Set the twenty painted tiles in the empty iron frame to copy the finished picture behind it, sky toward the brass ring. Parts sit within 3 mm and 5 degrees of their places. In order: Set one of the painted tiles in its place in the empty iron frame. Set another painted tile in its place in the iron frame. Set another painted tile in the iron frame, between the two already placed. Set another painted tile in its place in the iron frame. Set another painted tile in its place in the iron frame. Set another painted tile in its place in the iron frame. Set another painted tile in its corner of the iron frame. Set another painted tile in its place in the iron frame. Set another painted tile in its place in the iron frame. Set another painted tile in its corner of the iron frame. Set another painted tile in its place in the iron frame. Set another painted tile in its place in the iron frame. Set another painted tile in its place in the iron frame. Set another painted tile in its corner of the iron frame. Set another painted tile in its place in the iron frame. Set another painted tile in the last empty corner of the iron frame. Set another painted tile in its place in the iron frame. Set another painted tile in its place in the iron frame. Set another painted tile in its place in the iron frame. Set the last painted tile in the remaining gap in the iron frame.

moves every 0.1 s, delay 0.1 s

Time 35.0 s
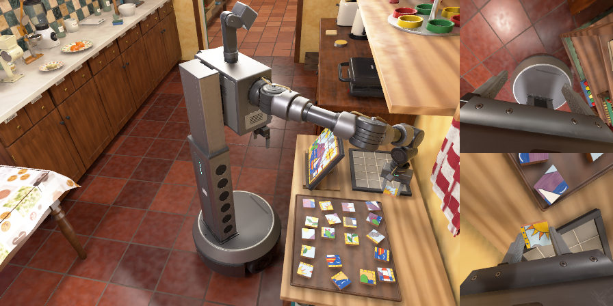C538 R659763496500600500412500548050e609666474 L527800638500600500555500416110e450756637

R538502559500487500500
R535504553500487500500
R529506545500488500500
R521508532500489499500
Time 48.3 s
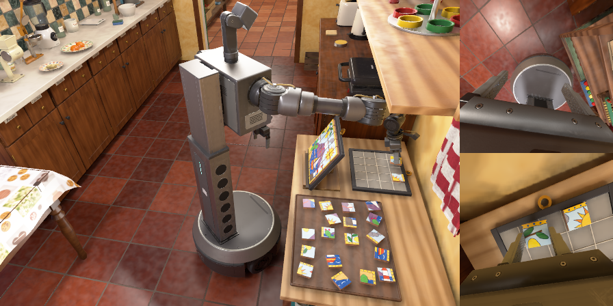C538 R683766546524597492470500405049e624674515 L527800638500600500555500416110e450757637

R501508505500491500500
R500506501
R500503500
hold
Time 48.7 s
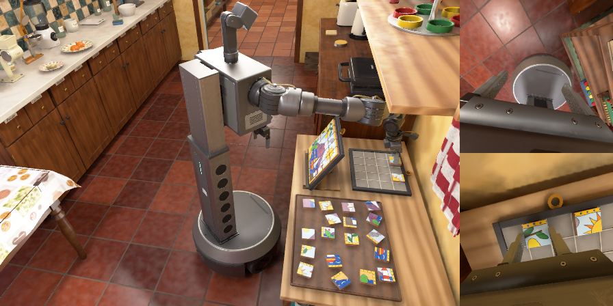C538 R684768547525597494477500403049e624675516 L527800638500600500555500416110e450757637

hold
R500500500
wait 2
R499504501500500496500
R499507501500499494500
R499508500500499494500
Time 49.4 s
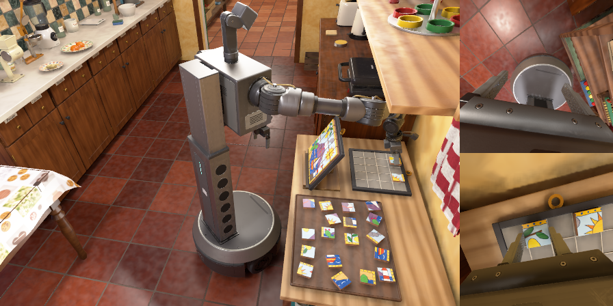C538 R684769547527596494477500403049e624676514 L527800638500600500555500416110e450757637

R500505500
R500504500
R500503501500500500511
hold
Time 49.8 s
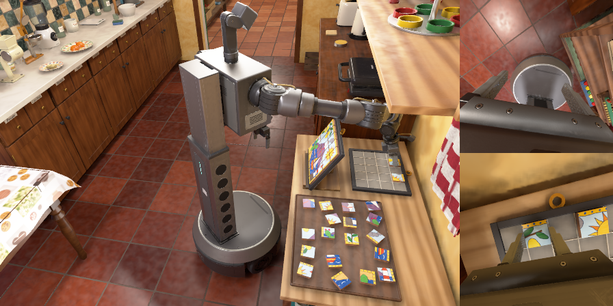C538 R684772547531595494478501402049e624678513 L527800638500600500555500416110e450757637

hold
hold
hold
hold
R499491499
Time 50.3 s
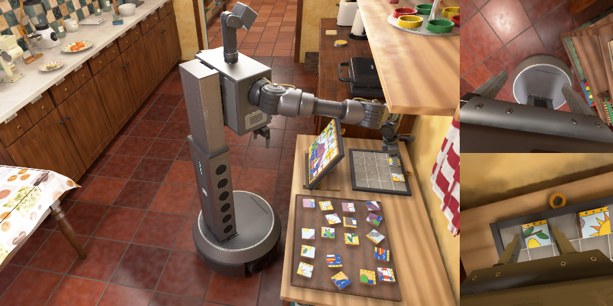C538 R684772547531595494478501402060e624678513 L527800638500600500555500416110e450757637

R498483497
R492477485501502501500
R484479470501505502503
R476485453501508504500
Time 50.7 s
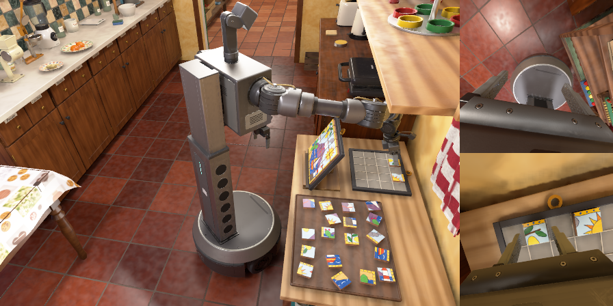C538 R682766544530595494477501403060e623673506 L527800638500600500555500416110e450757637

R472490445501509504500
R469495440501510505500
R468498440501510505500
R467499440501510505500e476491450
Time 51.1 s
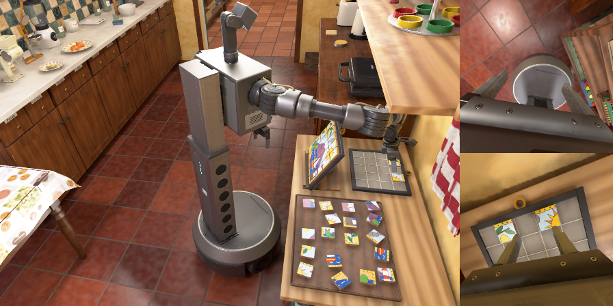C538 R671762524525597492465501406063e616671486 L527800638500600500555500416110e450757637

R468500440501510505500
R468500440502510505500
R468500439502511505500
R468500439502510504500
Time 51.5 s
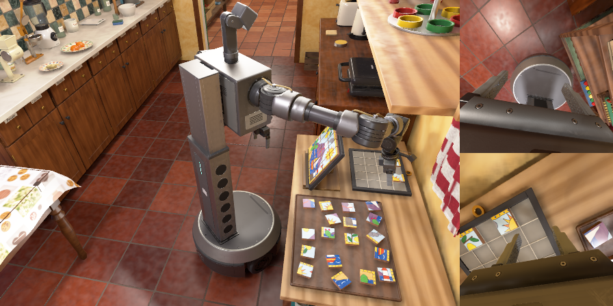C538 R658762502518598491453501412063e604668468 L527800638500600500555500416110e450757636

R468500440502510504500
R468500440502510504500
R468499440502510504500
R468500440502510504500
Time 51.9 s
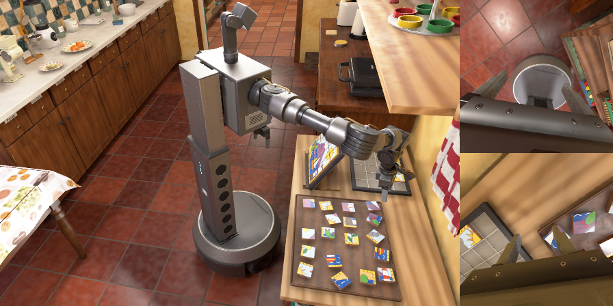C538 R645762479512599492442501419063e589666454 L527800638500600500555500416110e450757636

R469500440503510504500
R469502440503511504500
R469503441503511504500
R472506449503510503500e475497486
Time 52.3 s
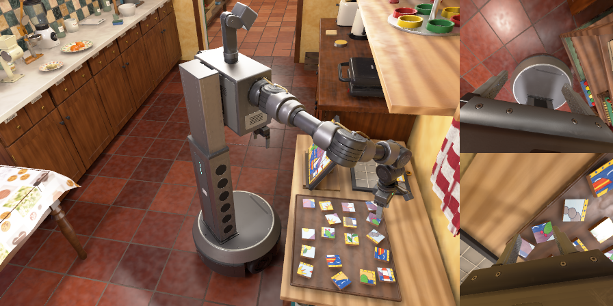C538 R633763456506600495431500428063e576663445 L527800638500600500555500416110e450757636

R478507459503510503500e483500491
R486510473503509503500
R491510483502509503500
R496510493502506502500
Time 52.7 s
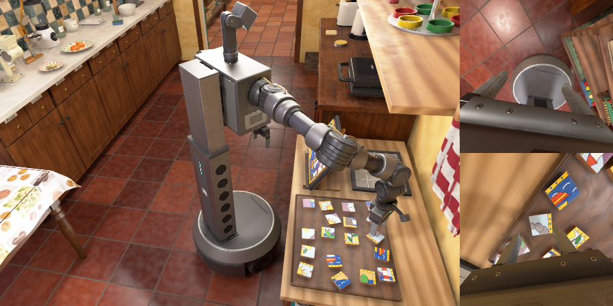C538 R624766442501600499421500438063e572663443 L527800638500600500555500416110e450757637

R498506497501504501500
R500503500
R500501500500501500500
hold
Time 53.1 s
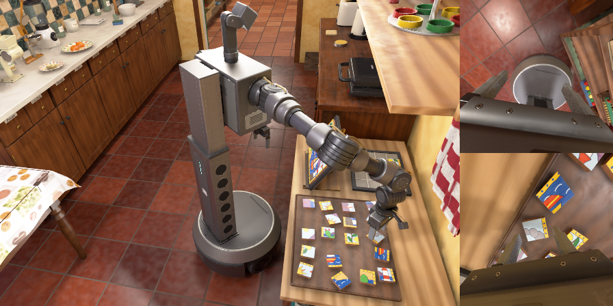C538 R624768441500600500419500441063e573664443 L527800638500600500555500416110e450757637

R500500500
hold
R500503501
R501509502
R501514502
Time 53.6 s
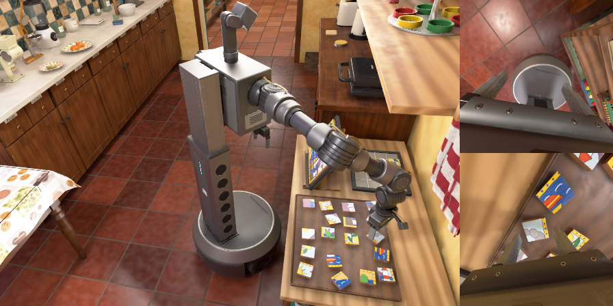C538 R624769441500600500419500441063e574664444 L527800638500600500555500416110e450757637

R501514501
R500510500499500500483
R500506500
hold
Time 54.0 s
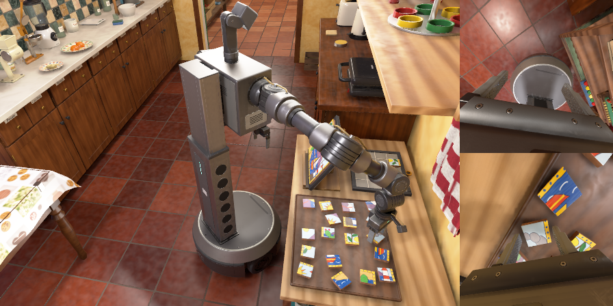C538 R624774441500600500419500441050e577665445 L527800638500600500555500416110e450757637

hold
hold
R499501500500500500495
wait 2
R500492500
R501483502500499500500
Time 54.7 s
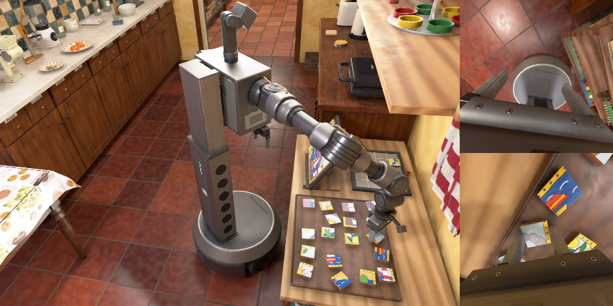C538 R624773441500600500419500441050e576665445 L527800638500600500555500416110e450757637

R507476512500493500500
R514476527500485500500
R524482542500476500500
R530488552500469500500
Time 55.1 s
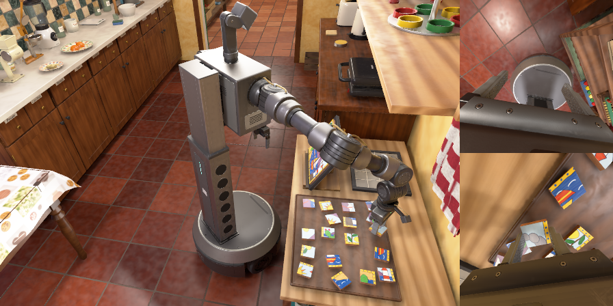C538 R629765449500600500430500429050e577663445 L527800638500600500555500416110e450757637

R533495556500465501500
R533497558500464500500
R532499558500464500500
R532499558500464500500
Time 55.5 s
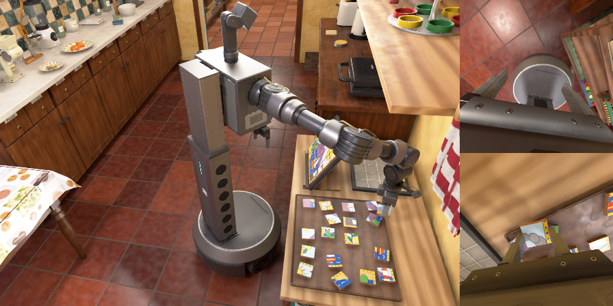C538 R642764470500600499469500405050e591666454 L527800638500600500555500416110e450757637

R533499558500464500500e538505537
R533499557500464500500
R533499557500464500500
R532500557500464500500
